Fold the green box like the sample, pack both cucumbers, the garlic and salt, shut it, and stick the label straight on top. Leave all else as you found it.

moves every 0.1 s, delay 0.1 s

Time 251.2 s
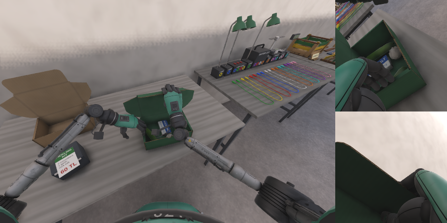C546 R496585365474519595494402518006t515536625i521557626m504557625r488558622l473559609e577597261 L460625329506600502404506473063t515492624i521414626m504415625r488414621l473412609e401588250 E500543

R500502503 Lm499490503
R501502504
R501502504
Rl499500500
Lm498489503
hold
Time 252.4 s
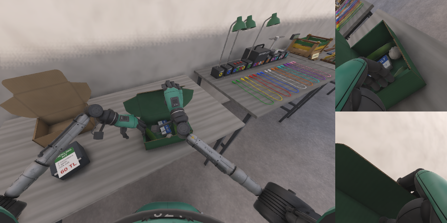C546 R497583364475539589490408537032t515523625i521570626m504571625r488570621l471575609e575600256 L460625329506600502404506473063t515492624i521414626m504415625r488414621l473412609e401588250 E500543

R504481486480500495500e523484519
R505480481480500494500l500499500 Lm499489502
R507480480479499494500
R511482483480498494500 Lm499488502
R518485491481497494500
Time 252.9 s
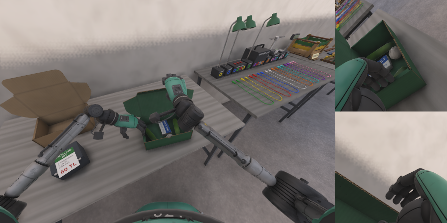C546 R500574354480568571482427566037t515521625i521572626m504573625r488573622l472575609e584591266 L460625329506600502404506473063t515492624i521414626m504415625r488414621l473412609e401588250 E500543

R531495508484494494500
R543504523487491494500 Li500501499m498489503
R551509532489489495500
R552509534489489496500
R551508534489489496500
